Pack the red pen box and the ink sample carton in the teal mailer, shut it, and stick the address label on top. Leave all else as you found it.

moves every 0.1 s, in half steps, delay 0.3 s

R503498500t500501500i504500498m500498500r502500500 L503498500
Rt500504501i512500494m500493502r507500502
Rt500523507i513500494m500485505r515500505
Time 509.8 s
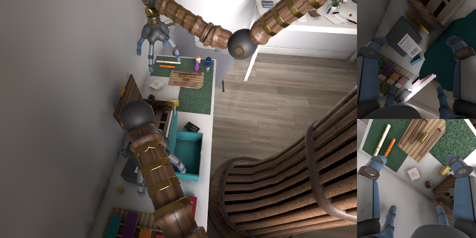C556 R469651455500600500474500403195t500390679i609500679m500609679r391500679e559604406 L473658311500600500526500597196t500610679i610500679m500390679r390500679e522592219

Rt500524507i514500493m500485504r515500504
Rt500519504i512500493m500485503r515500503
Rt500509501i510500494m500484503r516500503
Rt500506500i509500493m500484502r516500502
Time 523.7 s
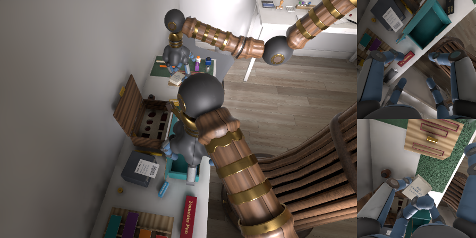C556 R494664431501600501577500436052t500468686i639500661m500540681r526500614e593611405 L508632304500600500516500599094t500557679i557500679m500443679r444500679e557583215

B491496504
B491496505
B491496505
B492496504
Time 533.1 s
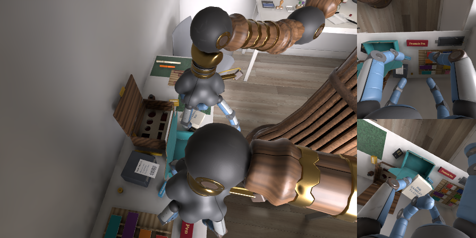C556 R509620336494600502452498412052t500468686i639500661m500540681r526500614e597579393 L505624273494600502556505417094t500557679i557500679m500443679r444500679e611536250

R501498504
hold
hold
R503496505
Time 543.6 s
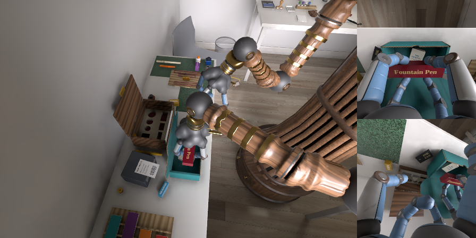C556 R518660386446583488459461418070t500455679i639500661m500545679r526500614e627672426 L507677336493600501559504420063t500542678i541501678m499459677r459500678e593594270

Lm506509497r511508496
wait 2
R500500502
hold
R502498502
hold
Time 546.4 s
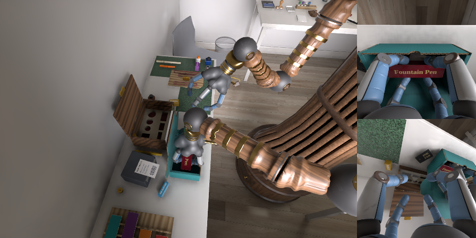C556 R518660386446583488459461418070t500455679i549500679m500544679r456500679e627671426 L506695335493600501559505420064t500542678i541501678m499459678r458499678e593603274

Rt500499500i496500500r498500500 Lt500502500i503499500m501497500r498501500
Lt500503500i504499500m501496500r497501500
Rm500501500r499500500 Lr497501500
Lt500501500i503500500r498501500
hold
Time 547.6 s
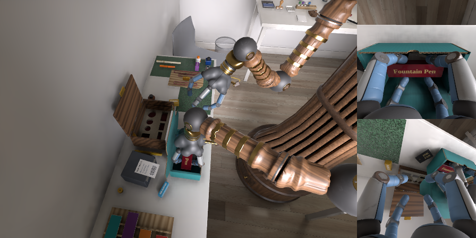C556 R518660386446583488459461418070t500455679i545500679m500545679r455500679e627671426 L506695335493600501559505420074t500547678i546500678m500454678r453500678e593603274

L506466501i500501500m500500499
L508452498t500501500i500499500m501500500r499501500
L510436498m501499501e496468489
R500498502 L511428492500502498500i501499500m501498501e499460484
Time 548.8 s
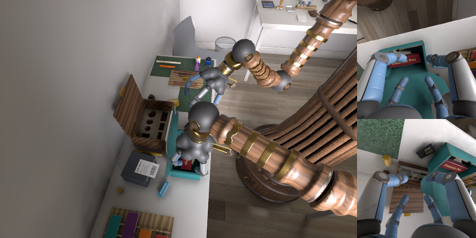C556 R514661387439578484464456418070t500455679i545500679m500545679r455500679e630673429 L509667317493600503537505407077t500548679i549500679m500452678r452500679e601587258

R484510501486476523500 L456490437535530540500e564562462
R485510499488474521500 L449494443537530541500e552576483
R486512501488472521500 L451504453539528541500e537586503
R486512501486472521500 L459512468541524541500e524588518
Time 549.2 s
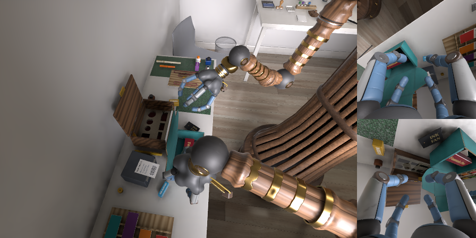C556 R507663387429565474481446418070t500455679i545500679m500545679r455500679e638677437 L504662300486598515511516402077t500548679i549500679m500452678r452500679e612590248

R486512501488474521500 L470518492547518537500e517594533
R488510500490476518500 L481522508548512535500e507596545
R492506500491480514500 L487526517548510533500e495586556
R494504501492484512500 L490526518543510530500e480566561
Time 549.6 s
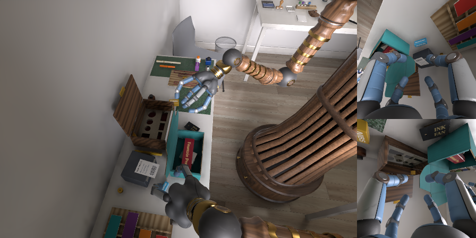C556 R502665385427549452509437423070t500455679i545500679m500545679r455500679e644679442 L491661288464578551476546414077t500548679i549500679m500452678r452500679e621607246

R496504501494490509500 L493520518531506522500e473542548
R498502502497494505500 L497512513521504512500
R500498502498496502500 L500502508509502506500
L501500506
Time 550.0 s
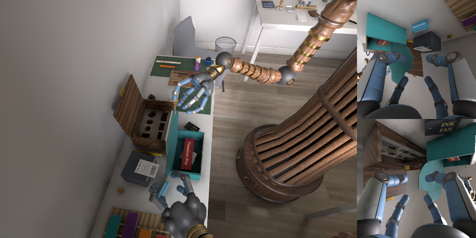C556 R500666384431537438528434430070t500455679i545500679m500545679r455500679e645679445 L487665290455545577455564437077t500548679i549500679m500452678r452500679e621625257

hold
hold
R502498491t500504500i497500500m500497500r504500500 L503498514t500496500i497500501m500502501r504500500
R503498483500502500500t500505500i495500500m500495500r505500500 L505496525t500494500i496500501m500504501r505500500
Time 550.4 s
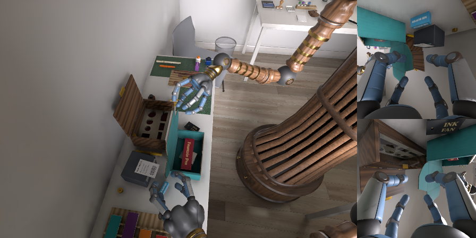C556 R500667384432534435532434432070t500455679i545500679m500545679r455500679e644679445 L486667292454534582450566444077t500548679i549500679m500452678r452500679e619628261

R500498480t500505500m500495500r505500500 L504496532500502500500t500494500i495500500m500504500r505500500
R498498480t500505500i495500500m500495500r505500500 L504498530t500494500i494500500m500506500r505500500
R496500480t500505500i495500500m500495500r505500500 L503498532t500494500i494500500m500506500r505500500
R494498481t500505500i495500500m500495500r505500500 L502498530t500494500i494500500m500505500r505500500
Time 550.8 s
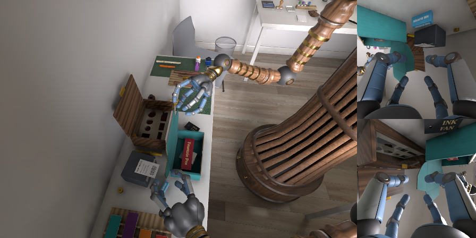C556 R500667382432534435531434432064t500459679i542500679m500542679r458500679e644679444 L486667295454534582450566444072t500545679i547500679m500453679r455500679e620629261

R494498481t500505500i495500500m500495500r505500500 L500496531t500494500i494500500m500506500r505500500
R495500485t500505500i495500500m500495500r505500500 L501498526t500494500i494500500m500506500r505500500
R498500492t500505500i495500500m500495500r506500500 L502498518t500494500i494500500m500505500r506500500
Rt500501500i495500500m500495500r506500500 Lt500494500i494500500m500506500r506500500
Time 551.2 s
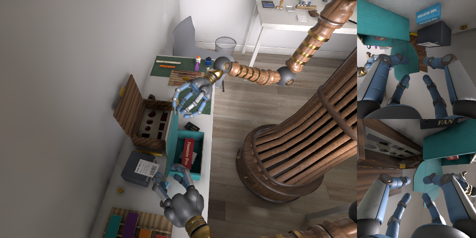C556 R498667377432534436531434432052t500465679i537500679m500536679r464500679e643678443 L486667301455534582450566445058t500537679i540500679m500460679r460500679e621631262

R502496502i495500500m500495500r506500500 Lt500494500i494500500m500506500r506500500
Ri495500500m500495500r506500500 Lt500494500i493500500m500506500r506500500
Ri495500500m500495500r506500500 Lt500494500i493500500m500506500r506500500
Ri495500500m500494500r506500500 Lt500494499i493500499m500506499r506500499
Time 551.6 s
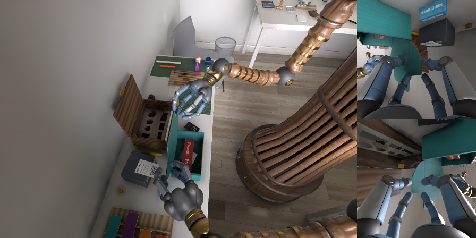C556 R497667375432534436531434432041t500470679i531500679m500531679r470500679e641678442 L486667304455534582450566445044t500530679i533500680m500466679r467500679e621632263

Ri495500500m500494500r506500500 Lt500499499i493500499m500506499r506500499
Ri495500500m500494500r507500500 Li494500499m499506499r506500499
Ri494500500m500494500r501500499 Li495500500m499506500r505500500
Ri494500500m500494500 Li495500500m499506500r504500501
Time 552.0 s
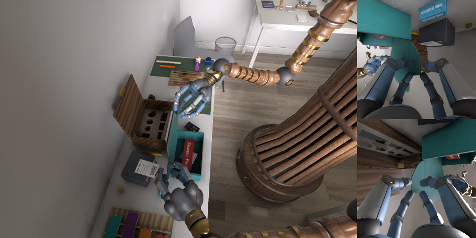C556 R497667375432534436531434432036t500469679i525500679m500525679r477500680e641678442 L486667304455534582450566445031t500523680i525500679m501472680r474500679e621632263

Ri494500500m500494500 L502498502i495500500m499507499r504500500
Ri494500499m500493499 Li494500500m499508499r505500500
R502498502i494500499m500493499 Li494500500m499508499r506500500
R504498501i494500500m500493499 L504498501i494500500m499502499r505500500
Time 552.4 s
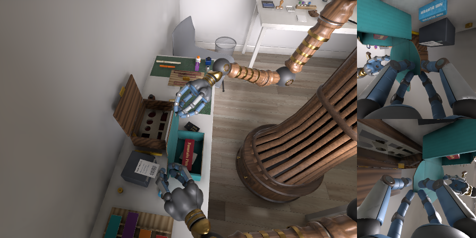C556 R497667375432534436531434432029t500469679i519500679m500518680r480500679e641678442 L486666304455534582450566445028t500524679i518500679m501477680r480500679e621632263

Ri495500500m500494499 Lt500497499i496500498m499506497r504500498
Ri494500499m500494499 Lt500491496i487500492m499514492r512500492
Rt500505498i492501495m500492495r508500496 L503498504t500486492i479500485m499522487r520500486
R503500504t500511495i484501489m501483489r517500491 Lt500485492i477501484m498522487r523499485
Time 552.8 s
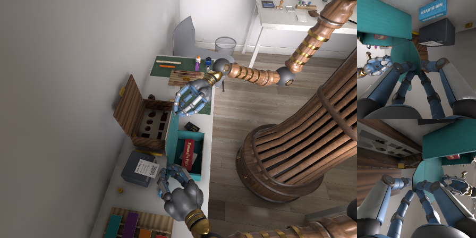C556 R498667375432534436531434432023t500469679i513500679m500511680r478500679e642678442 L486667304455534582450566445024t500524679i514500680m501481681r484500680e621632263

Rt500516493i477502484m501476483r525500486 Lt500489494m499520487
R506500507500502500500t500512494r524500486 L505496505t500492496i479501486r519497488e501496496
R511502514500506498500i481505487m501477484 L511496514500494500500
R515504515500510498500t500504498i485505491m501482488r514498492 L518498519500490500500t500495497i482501488m499516490r517496490
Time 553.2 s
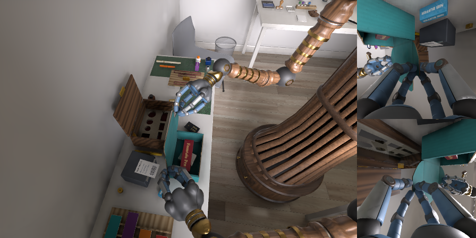C556 R498667374432534435531434432014t500475677i508497678m498508679r479500679e642678442 L487667304455534582450567445010t500517676i511500678m501488677r488502677e621632263

R520506506500516500500t500499501i491505495m501487493r508499496 L524500516500486500500t500496498i484500490m499514492r514495492
R522504496500520500500t500496502i497505499m501493496r503499499 L525500511498480500500t500494497i482500488m499516490r516495490
R523504491500522498500t500496504i501505503m501499501r495499503 L524500509500478500500t500492495i479500485m499518488r518495488
R524504487500524498500t500499503 L524500509500476500500
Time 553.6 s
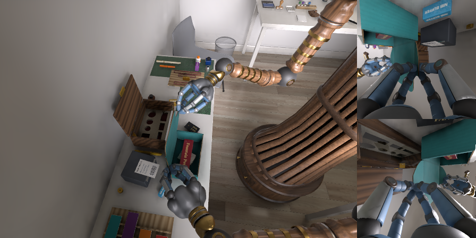C556 R500666376429534438528434431007t500480674i505495676m499507678r485501676e644679443 L489666306452535581452567443008t500516675i510500677m501489676r489502676e626635261

R523504485500528500500t500501502i499505501 L525500513500472500500i480500486r517494489e567534498
R525502483500532500500t500504500 L528498515500468500500t500493496e569534500
R527500480500534500500t500505500 L530498516500468500500e566534505
R524500479500534500500t500505500 L530500518500468502500e559532510
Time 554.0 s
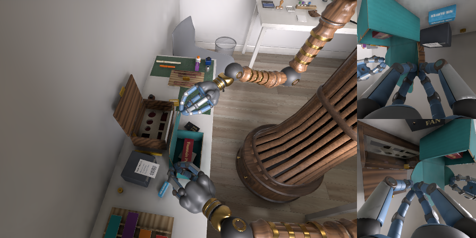C556 R504667375420534450516433427014t500476678i507496679m499510681r479501680e651680445 L493667307440535572462566436008t500516675i510501677m501489676r489502676e640644260

R524502477500530500500t500505500 L528500519498470500500e553532518
R523504475500528500500t500506500 L527500521498472500500r516493490e546540533
R523504473500526500500t500506499 L527504523500474500500i479499486m499517489r516492490
R525504470500526500500t500507499r507501497 L530506525500476500500
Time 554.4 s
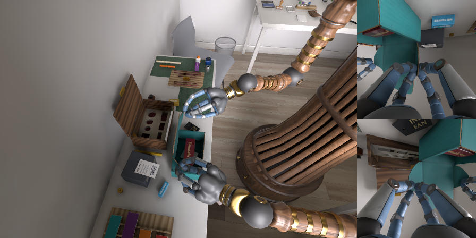C556 R508667372410534472498433425010t500481679i507497679m499511681r475499681e654680443 L499667309424534555479567428008t500516675i510501677m501489676r489502676e656651261

R526508470500524498500t500507499i499501499 L532508526500478500500r516491490
R528510468500522498500t500507499m501495497 L534510526500478498500t500495497
R525512470500522500500t500508498 L532512526500480498500i479500485r516490490
R521514473500518500500t500505496i493499496m501490495r514501494 L528514525498484498500
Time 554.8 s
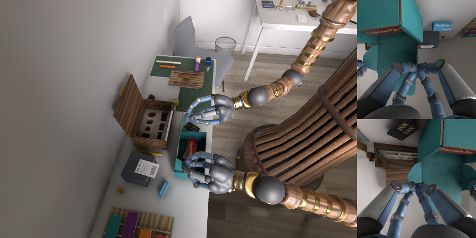C556 R512668367406534491483433427007t500485680i508499680m498511682r472498682e652680439 L504667312414534538494567426006t500515675i510500677m500490676r489503676e667662272

R518512480500514498500i493498496 L522516520497488496500r516489490
R518512486500510498500 L519516514499490496500i478501485
R518512488 L519516512500494498500
R517512492500502498500i495499497 L518516509r516489490
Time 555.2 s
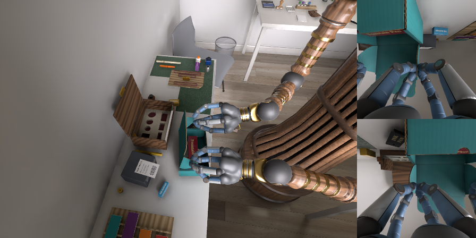C556 R518670361406533506472433431004t500488681i509501680m497511681r473501682e649678433 L511669316409533524505567426006t500515675i510500677m500490676r489503676e675674294

R513512495500502498500m502493496 L518516507497500496500e514498489
R512514498 L515518505e512494477
R512514500t500504498r504500498 L513520503t501496498r516488490e512492471
R513516501 L513522501e512490467
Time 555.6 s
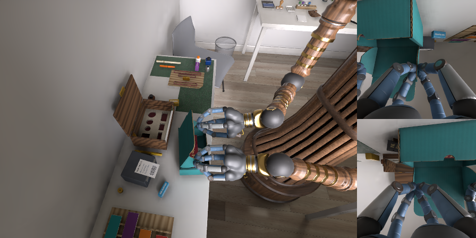C556 R521672359406534510468433432003t500487680i508500679m496510681r480501679e648678431 L514671317407533519509567426006t500515675i510500677m500490676r489502676e680677303

R511516502m502494496 L514526499e511488465
R511514502i496499497 L514528499499502496500m500519488e511488463
R511516502500498500500t500503499i500499500m501499499r502500501 L512530498m500520487r517489489e508486460
R511516502t500504499r503500501 L511534496499504494500t501498499m501521486e506484460
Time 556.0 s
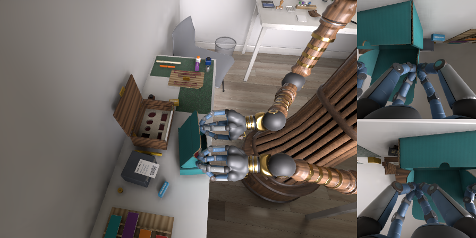C556 R524676358407534511468434433003t500487680i508500679m496509680r482500678e650678431 L517673317407533518509567426007t500515675i510499677m500489676r488501677e683676298

R509514502500498500500i500499500r504500501 L509534494e504484458
R504510501500498500500t500505499r506500500 L509532492499504494500t500495497i481504487m502521487r522502486e503482456
R503508504500496500500r507500499 L507526493499504496500e499482457
R503504505500496500500r507501499 L503518495497506496500r519500488e495478454
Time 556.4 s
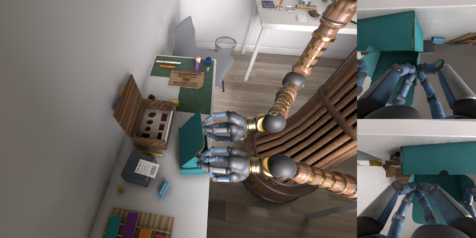C556 R526679359407534510468434432004t500487680i509501680m496511680r482500679e651679433 L519676317407532519508567426007t500513674i508496677m498486677r485498678e685673291

R504500507500494500500r508501498 L502514498497508496500t500495497r515496491
R504498507500490500500t500502497i499498498m500497497r505501497 L501512494500510498500r515495491
R502500508500488500500t500505496i496498496m500493495r508501495 L500512492500512498500
R502500508498490500500 L500512492499512496500
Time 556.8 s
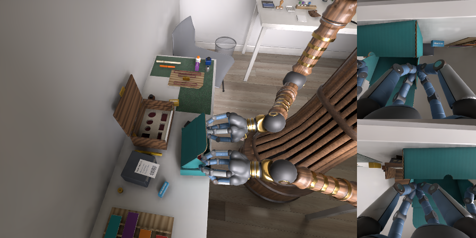C556 R527682359406534508470434431004t500488681i510501680m497512681r486499681e653679435 L520679316408533521507567426007t500513674i508497676m498487677r489502676e686670283

R501498506500494500500 L501512494497508496500t500496497i481505487r515493490
Rm500494497 Lr516493490
Li481506487
Rr506501497 Lr516492491
